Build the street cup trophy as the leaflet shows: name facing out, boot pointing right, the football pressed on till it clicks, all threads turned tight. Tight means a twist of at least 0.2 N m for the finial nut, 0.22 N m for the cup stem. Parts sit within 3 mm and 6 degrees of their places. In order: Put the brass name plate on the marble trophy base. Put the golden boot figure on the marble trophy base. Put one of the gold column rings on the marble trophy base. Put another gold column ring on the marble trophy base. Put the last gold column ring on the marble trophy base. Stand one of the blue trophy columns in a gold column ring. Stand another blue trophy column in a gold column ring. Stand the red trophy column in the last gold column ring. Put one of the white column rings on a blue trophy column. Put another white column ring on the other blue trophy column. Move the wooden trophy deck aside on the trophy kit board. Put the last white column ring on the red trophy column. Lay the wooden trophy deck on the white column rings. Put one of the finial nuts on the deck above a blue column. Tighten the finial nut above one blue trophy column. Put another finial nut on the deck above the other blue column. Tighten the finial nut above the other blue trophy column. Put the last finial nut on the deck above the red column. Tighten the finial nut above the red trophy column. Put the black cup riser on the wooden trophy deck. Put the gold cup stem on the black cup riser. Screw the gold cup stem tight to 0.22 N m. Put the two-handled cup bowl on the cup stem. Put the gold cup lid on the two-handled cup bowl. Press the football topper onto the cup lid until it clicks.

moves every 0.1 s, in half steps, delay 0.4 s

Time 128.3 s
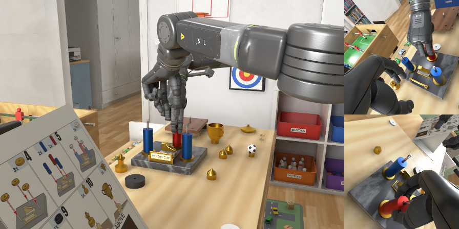C515 R505573487496600501486500401021t515527624i524562625m506564625r490543556l478542551e581518531 L499547442512599508553500415044t515483624i524423625m506424626r490460566l478461559e550510354

Rt500499500i500501500m500501500
Rt500499500
Rt500499500i500502500m500502500
Rt500498500i500503500m500502500
Rt500495500i500507500m500507500r500499501l500499501
Rt500491500i500511500m500511500r500500503l500500503
Rt500493500m500509500r500498506l500499504
Rt500496500i499506500r500499504l501498506
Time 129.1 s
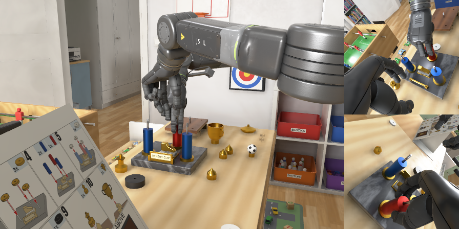C515 R505573487496600501486500401025t515525625i524564625m506566626r490543556l478542551e581518531 L499547442512599508553500415044t515483624i524423625m506424626r490460566l478461559e550510354

Rr500498506
Rr500499505l501499502
Rr500499503l500500502
Rt500501500r500500502
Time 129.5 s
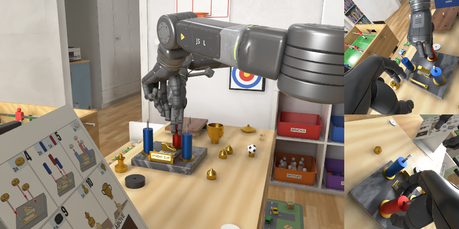C515 R505573487496600501486500401044t515517625i524575625m506576626r490541561l478541555e581518531 L499547442512599508553500415044t515483624i524423625m506424626r490460566l478461559e550510354

hold
R502494498l501500501
R502490498
R502474498
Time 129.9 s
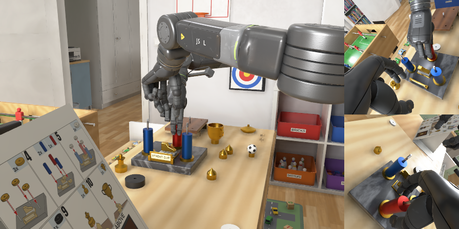C515 R505573487496600501486500401044t515517625i523576625m506576626r490540565l478540559e581518531 L499547442512599508553500415044t515483624i524423625m506424626r490460566l478461559e550510354

R502458498
R501448496
R503452497
R502468498
hold
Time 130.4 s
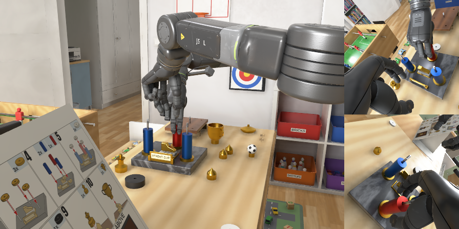C515 R505569487496600501486500401044t515517625i523576625m506576626r490540566l479540559e581517531 L499547442512599508553500415044t515483624i524423625m506424626r490460566l478461559e550510354

hold
hold
hold
Rt500499500i500502500m500499499
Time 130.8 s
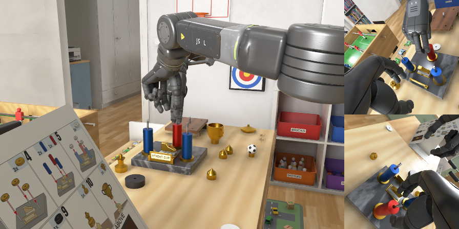C515 R505563487496600501487500401044t515517625i523576625m506576626r490540566l479540559e581515531 L499547442512599508553500415044t515483624i524423625m506424626r490460566l478461559e550510354

Rt500493501i499509502m499490495
Rt500483501i496519501m498477480
Rt500475499i494525499m499470462
Rt500477498i494520497m501479457
Ri495511497m501490470
Rm501498487
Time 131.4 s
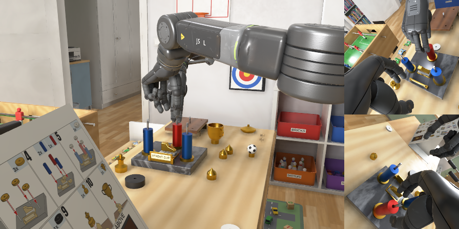C515 R505563487496600501486500401047t515514625i523582627m506570622r490540566l479540559e581515531 L499547442512599508553500415044t515483624i524423625m506424626r490460566l478461559e550510354

Rm500499496
Rm500500498
hold
hold
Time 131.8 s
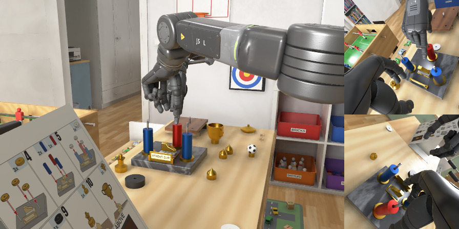C515 R505563487496600501486500401070t515488623i516604624m506543576r490540566l479540559e581515531 L499547442512599508553500415044t515483624i524423625m506424626r490460566l478461559e550510354

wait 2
R502482498498504498500t500509502i500496501
R502468502498510498500t500515502i500491501
R501462506499520496500t500515499i500488500
R502472509499528494500t500512495i500493499
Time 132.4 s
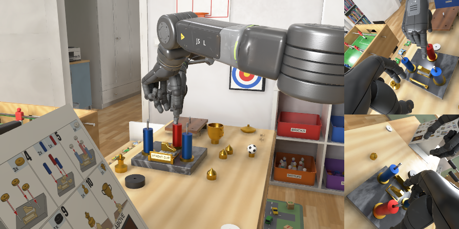C515 R505563487496600501486500401070t515488623i515604624m506543574r490540566l479540559e581515531 L499547442512599508553500415044t515483624i524423625m506424626r490460566l478461559e550510354

R504486511498534491500t500510488e514490509
R503494513496536491500t501511484i500495490
R503500515496536491500t500506490i500489483
R503504515496538491500t501505493i501489484
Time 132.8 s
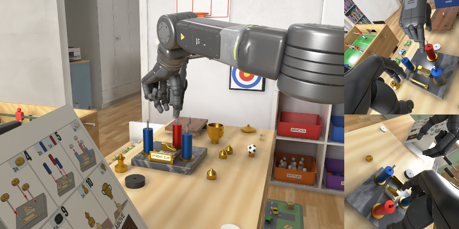C515 R505557488499600500472500404045t515506621i515590626m506543574r490540566l479540559e583513532 L499547442512599508553500415044t515483624i524423625m506424626r490460566l478461559e550510354

R503508515496538491500t500503498i500497499
R505512515496538491500t501513496i501493504m500500498r500500498l500500498
R505514515493538492500t500501500i500500499m501500500r501500500l500499500
R505516515493538492500t500507499i501490492m500500499r500500499l500500499
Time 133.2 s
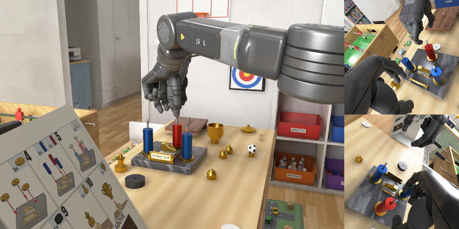C515 R506558491505600497452500412031t516515609i516579611m506543574r490540566l479540559e587513534 L499547442512599508553500415044t515483624i524423625m506424626r490460566l478461559e550510354

R503518515493538492500t500495500i499506497m500500501r500500501l500500501
R503520515493536492500t500497499i500503499
R503522515493536494500t500495500i500504499
R505524515491538496500
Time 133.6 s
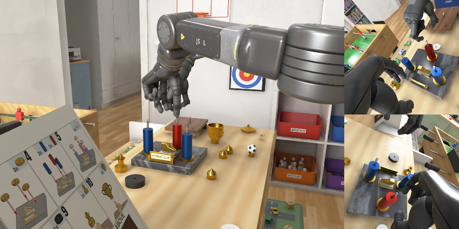C515 R506561495510599490429500430021t516522607i516572609m506543573r490540565l479539559e591514537 L499547442512599508553500415044t515483624i524423625m506424626r490460566l478461559e550510354

R505526515491538496500
R507528516491538496500e525500509
R505530515493538496500
R505532515491538496500
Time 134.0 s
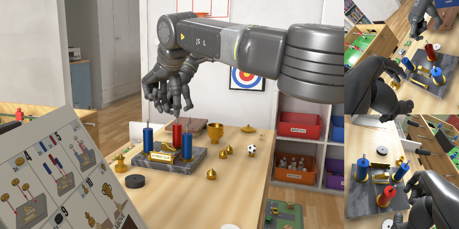C515 R507565497511598483415500447027t516518607i516577608m506543574r490540566l478539559e596515539 L499547442512599508553500415044t515483624i524423625m506424626r490460566l478461559e550510354

R505536515490538498500
R507542516490536498500
R507550516492536498500
R505556513492534498500
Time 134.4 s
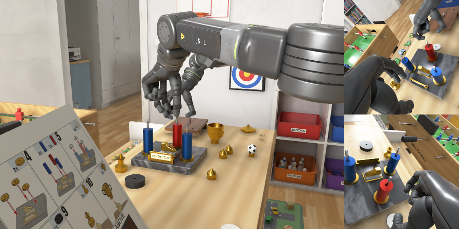C515 R507572501508596474404500473027t516517607i516576608m506543574r490540566l478539559e601516541 L499547442512599508553500415044t515483624i524423625m506424626r490460566l478461559e550509354

R504554509494526501500
R505548505496516501500
R504530501498508502500
hold
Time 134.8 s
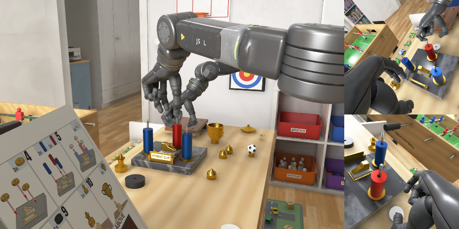C515 R508583503502594467400501496027t516517607i516576608m506543574r490540566l478539559e604518542 L499547442512599508553500415044t515483624i524423625m506424626r490460566l478461559e550510354

hold
hold
R500516500
R500534500502500500500
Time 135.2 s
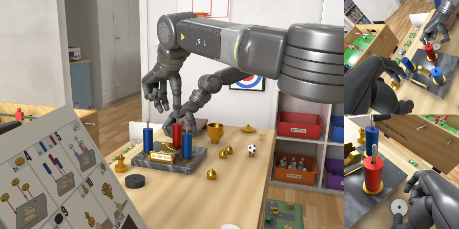C515 R508588504500594465400500501027t516517607i516576608m506543574r490540566l478539559e604519542 L499547442512599508553500415044t515483624i524423625m506424626r490460566l478461559e550510354

R500536500
R500520498
R502508498
R502504498
R502500498
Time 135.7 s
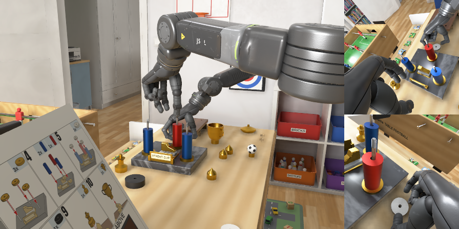C515 R508593504500594466400500501027t516517607i516576608m506543574r490540566l478539559e602520541 L499547442512599508553500415044t515483624i524423625m506424626r490460566l478461559e550510354

hold
hold
R502500498t500505500i500495500
R502502498
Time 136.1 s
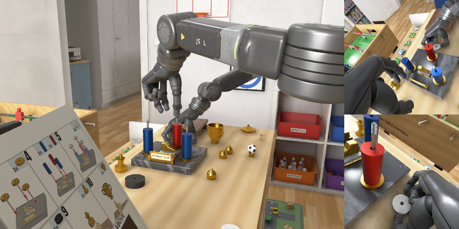C515 R507595504499594466400500501027t516517607i516576608m506543574r490540566l478539559e602521541 L499547442512599508553500415044t515483624i524423625m506424626r490460566l478461559e550509354

Rt501505500i501495500
Ri501495500
R501496496i500495500
R501486496t500498500i500499500
R501464496t499500499i500499499m500500499r500500499l501500499
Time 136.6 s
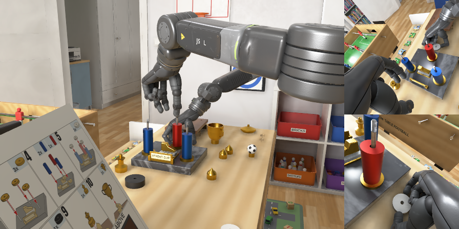C515 R508596504499594466400500501021t516521607i517572608m506543574r490540566l478539559e602521541 L499547442512599508553500415044t515483624i524423625m506424626r490460566l478461559e550509354

R500438498t499502499i500498499m500500497r500500497l501500497
R496408491t499501499i500499499
R490390481t500502500i500497500m500500497r500500497
R478382469m500500497r500500497l500501498e486474497
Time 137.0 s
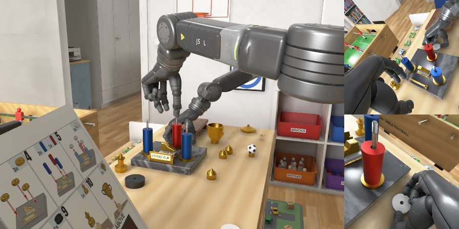C515 R507594504500594466400500501021t517520607i517570608m506543574r490540566l479539559e602520541 L499547443512599508553500415044t515483624i524423625m506424626r490460566l478461559e550510354

R466390458500498500500t501502500r500501498
R454400441500496500500m500500498
R444416428500496498500
R436436418500496500500
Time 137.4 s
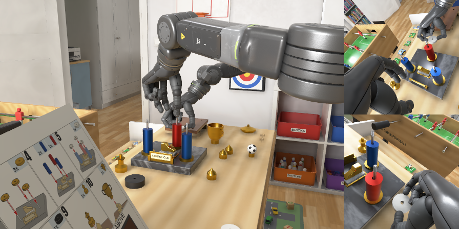C515 R504572501499594466400500502019t516522607i517569608m506544570r490540562l479540556e604517542 L499547442512599508553500415044t515483624i524423625m506424626r490460566l478461559e550510354

R431454413500496500500
R433474414500496500500
R441494424500496500500e427488451
R460514448e450494465
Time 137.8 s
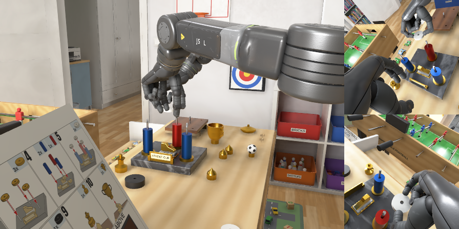C515 R493557487501594466400500499019t517522607i517569608m506544568r490541561l479540555e591512537 L499547442512599508553500415044t515483624i524423625m506424626r490460566l478461559e550510354

R479524473
R496518491
hold
hold
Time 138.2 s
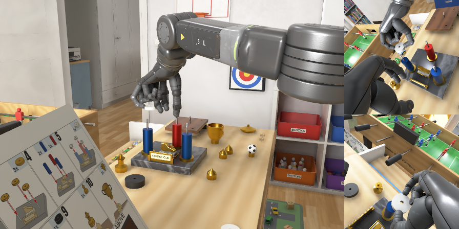C515 R482557474502594466400501496019t517522607i517569608m506544568r490541561l479540555e577509528 L499547442512599508553500415044t515483624i524423625m506424626r490460566l478461559e550510354

hold
hold
R502508498500500502500
R504516499
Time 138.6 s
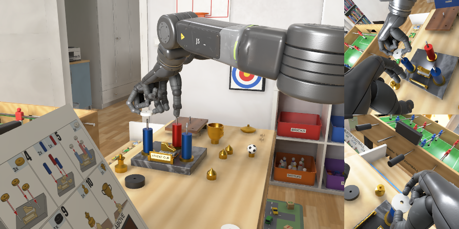C515 R482559474502594466400500497019t517522607i517569608m506544568r490541561l479540555e576510527 L499547443512599507553500415044t515483624i524423625m506424626r490460566l478461559e550509354

R504516499
R504508499
R502504498
R502504498
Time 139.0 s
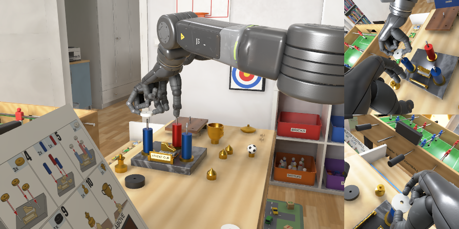C515 R482561474501594465400500496019t517522607i517569608m506544568r490541561l479540555e576511528 L499547442512599508553500415044t515483624i524423625m506424626r490460566l478461559e550510354

R500504498
R502506498
hold
Rt499501499i501497498r500500499
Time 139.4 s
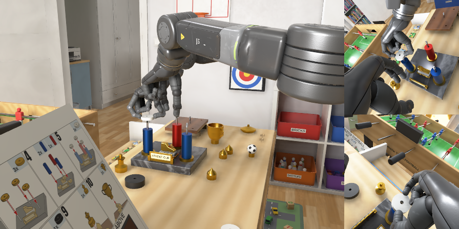C515 R482563474501594465400500497019t517522607i517569608m506544568r490541561l479540555e576512528 L499547442512599508553500415044t515483624i524423625m506424626r490460566l478461559e550510354

hold
hold
R500510498
R500524498
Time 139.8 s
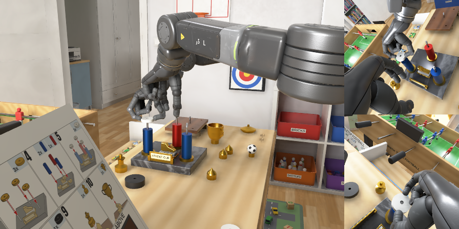C515 R482564474501594465400500496019t517522607i517569608m506544568r490541561l479540555e576512528 L499547442512599508553500415044t515483624i524423625m506424626r490460566l478461559e550510354

R502530498
R502524498
R502514498
R502508498
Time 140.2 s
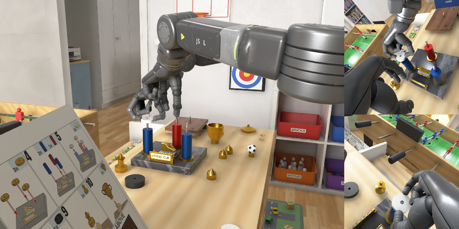C515 R482567474501594465400500496019t517522607i517569607m506544568r490541560l479540555e576513527 L499547442512599508553500415044t515483624i524423625m506424626r490460566l478461559e550510354

hold
hold
hold
hold
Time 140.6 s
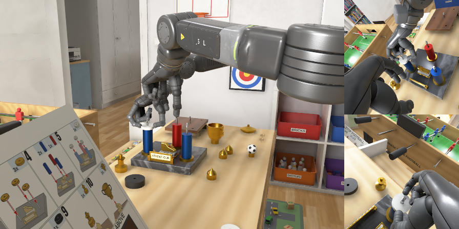C515 R482570474501594465400500497019t517522607i517569607m506544568r490541560l479540555e576515527 L499547442512599508553500415044t515483624i524423625m506424626r490460566l478461559e550510354

Lt500503501i499496501m500504498
Lt500512502i497486502m499518487
Lt500522500i495477500m499531468
Lt500525498i493477497m500526458
Lt500518497i494485496m501514467
Lm501501482
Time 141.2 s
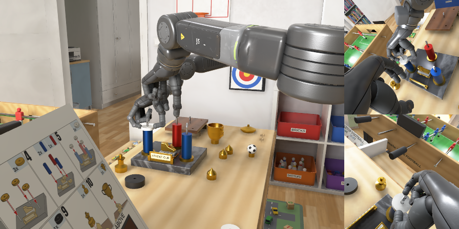C515 R482571474501594465400500497019t517522607i517569607m506544568r490541560l479540555e576515527 L499547442512599508553500415047t515487625i523418627m506430622r490460566l478461559e550510354

Lm501501491
hold
Lm500501497
hold
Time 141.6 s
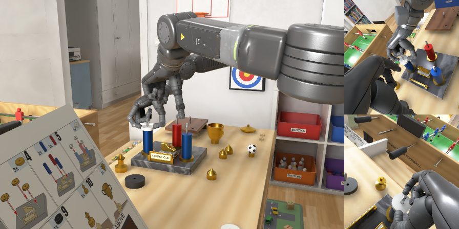C515 R482571474501594465400500497019t517522607i517569607m506544568r490541560l479540555e576515527 L499547442512599508553500415069t515510624i516396624m506456581r490460566l478461559e550510354

hold
hold
hold
Ri500498500 L511510480500498498500t500490501i500512502
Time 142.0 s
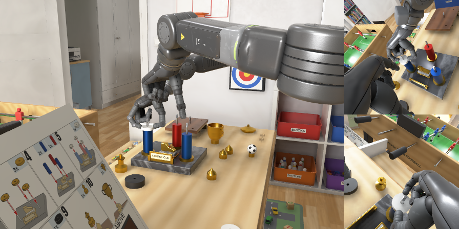C515 R482571474501594465400500497019t517522607i517569607m506544568r490541560l479540555e576515527 L499547442512599508553500415071t515512623i515395623m506456574r490460566l478461559e550510354

Rt500501500i500499500 L521524460503496497500t500485501i500517498
Rt500499500i500501500 L533542434503496495500t500485499i500517495
R501496496t500498500i500502500 L540548421506496493500t500488493i500513487
Rt500497500i500502500 L544554411506494493500t500487485i500512486e516534397
R502490498t499497500i500503500 L546558410506494493500t501490484i500504492e525532395
R502472498t499495500i499506499m500500502r500500502l500500501 L548558410504496493500t500496491i501503495
R504456501t499497500i499505500m500500504r500499503l500499503 L548558412504496491500t500499497i500499500
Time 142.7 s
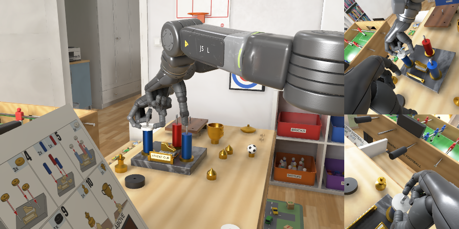C515 R482571474501594465400500496020t517522607i517570608m506544568r490541560l479540555e576515527 L503553434514599509555500416046t515496623i516414621m506456574r490460566l478461559e551514340

R510450508502494500500m500500505l500498503 L546558410504494491500t500494500i501506498m500500499r500500499l501500499
R522456521504488501500r500500502l500499503 L544560409506494491500t500498498i500501499m501500500r500500501l501500500
R538460541508478502500m500500502r500500502 L544560409506494493500t500494499i500505499m500500499r500500499l501500499
R551462556510470502500m500500501 L546560410506496493500t500501498i500499499m500500501r500500501l500500501e556530422
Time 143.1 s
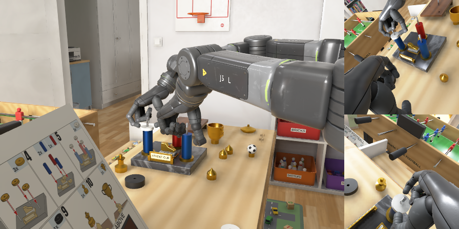C515 R482566474501594465400499497028t516517607i517576607m506543570r490541562l479540556e576513528 L513565415518597514558500419031t516486608i516422609m506456574r490460566l478461559e556521320

R561462567512464503500r500500502 L546558414506496493500
R565464569514462503500l501500501 L543558417504496493500
R564464571514462503500 L535550432504496493500t500501500i500499500
R564466571514460503500e546494522 L525538450
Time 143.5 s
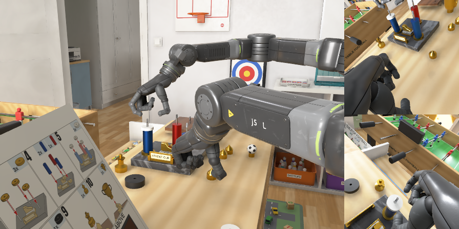C515 R487560479503595469401499487028t516517607i516577608m506543574r490540565l478539559e582512532 L521576400522596518561501421025t516481607i516425608m506456574r490460566l479461559e567528303

R562466571513460505500 L514520472
R561466567511462505500 L506506489500500500500
R552472554509470504500
R538478541507478504500
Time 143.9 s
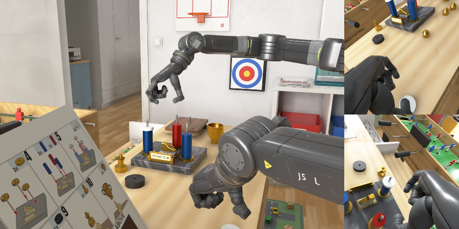C515 R501553495508598480409499460028t516517607i516577608m506543574r490540566l479539560e593512538 L529587385526594522564500423027t516483606i516424607m506456575r490460566l479461560e577533293

R522488521
R508494508502494500500
hold
R501498496
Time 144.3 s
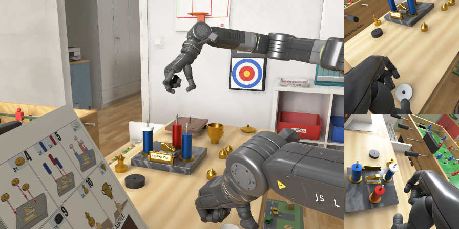C515 R510548506508599487418499442028t516517607i516577608m506543574r490540566l479539560e600512540 L530588384526594522564500423027t516483606i516424607m506456575r490460566l479461560e578533292

hold
L500508498
L498528498
L498538498
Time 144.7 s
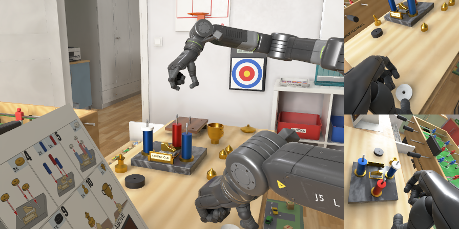C515 R511547508508599489421500439028t516517607i516577608m506543574r490540566l479539560e601512541 L530588384526594521564500423027t516483606i516424607m506456575r490460566l479461560e578533292

L500530498
L502514500502500500500
L502508500
hold
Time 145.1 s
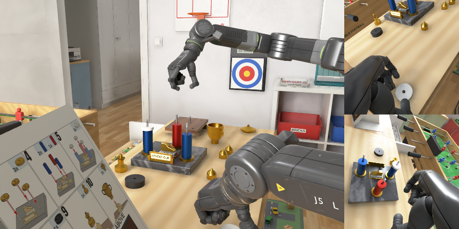C515 R512547508508599489421500439028t516517607i516577608m506543574r490540566l479539560e601512541 L529592384526594521564500423027t516483606i516424607m506456575r490460566l479461560e578535293

hold
hold
L500500498t500497500i500503500
L502504498t500495500i500505500
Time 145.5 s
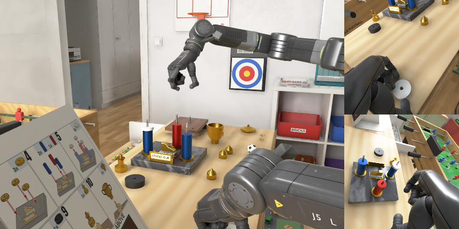C515 R511547508508599489421500439028t516517607i516577608m506543574r490540566l479539560e601512541 L529595384526594522563500423027t516483606i516424607m506456575r490460566l479461560e578537293

hold
L502500498t501496500i501505500
L502496498i501505500
L500490500
L502476502t500502500i500501500
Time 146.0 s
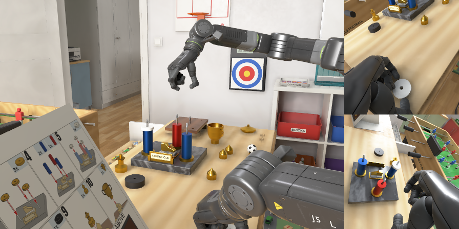C515 R511547508508599489421500439028t516517607i516577608m506543574r490540566l479539560e601512541 L529596384526594522564501423023t516480606i517427607m506456575r490460566l479461560e578537293

L500464510t499499499i500502499m500500498r500500498l500500498
L495458534500498500500t499499499i500501499m500500497r500500497e474478517
L487456561500494500500t500497499i500502499m500500497l501500497
L482454584500492500500m500500497r500500497
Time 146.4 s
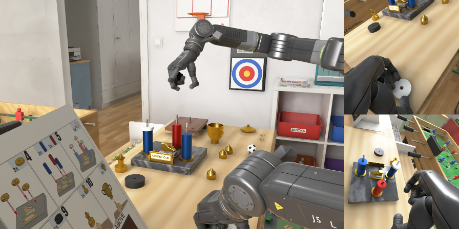C515 R511547508508599489421500439028t516517607i516577608m506543574r490540566l479539560e600512541 L529595384526594522564500423020t517478607i517431608m506456575r490460566l479461560e578536293

L479452596500492500500i500503500m500500497l500500498
L480450602500492500500m500500497r500499498l500499498
L478450602500492500500r500499498e444474580
L478450600500492500500e447472583
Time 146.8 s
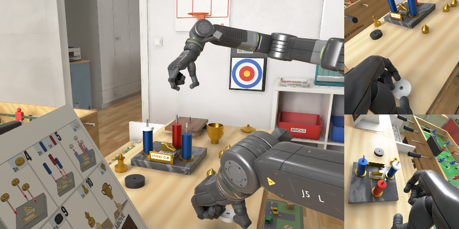C515 R511547508508599489421500439028t516517607i516577608m506543574r490540566l479539560e600513541 L527586394526594523566500425019t517478606i517431607m506456571r490460563l479460557e571533299

L478450602500490502500e452472586
L480454602502490502500e457476591
L478452602502492502500e463474592
L478452600502492500500e468474597
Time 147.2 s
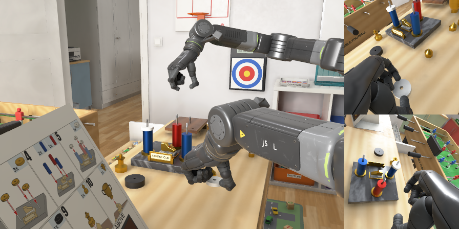C515 R511547508508599489421500439028t516517607i516577608m506543574r490540566l479539560e601512541 L523578412525594524569499428019t517478606i517431608m506456568r490459561l479460555e560528313

L480454602500492500500e474474601
L480454602500490502500
L480456600500490502500
L479458594502492502500
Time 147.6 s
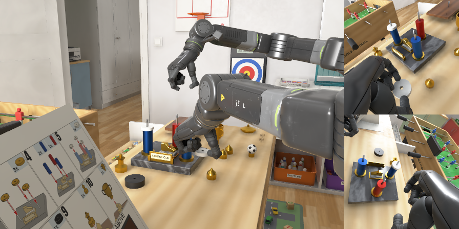C515 R511547508508599489421500439028t516517607i516577608m506543574r490540566l479539560e601512541 L518569432524594525573500432019t517478606i517431608m506456568r490459561l479459555e553523331

L482464584502492500500
L489484559i501504498
L495500534m500500499l500500499
L499506512i501503499
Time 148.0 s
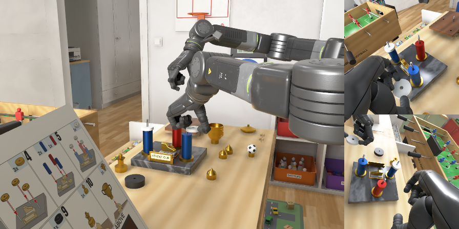C515 R511547508508599489421500439028t516517607i516577608m506543574r490540566l479539560e601512541 L513560454522594526577500437019t517478606i517431608m506456568r490459561l479459555e550519352

hold
L502498498t499499500i500503499
hold
hold
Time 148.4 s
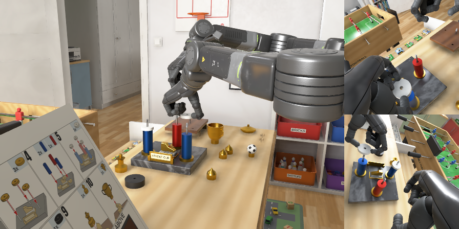C515 R511547508508599489421500439028t516517607i516577608m506543574r490540566l479539560e601512541 L511559463521594527579500439019t517478606i517431608m506456568r490459561l479459555e550518361

L503508497502498500500e500502498
L503518495504498499500e498510498
L503520495e501512496
L503510497
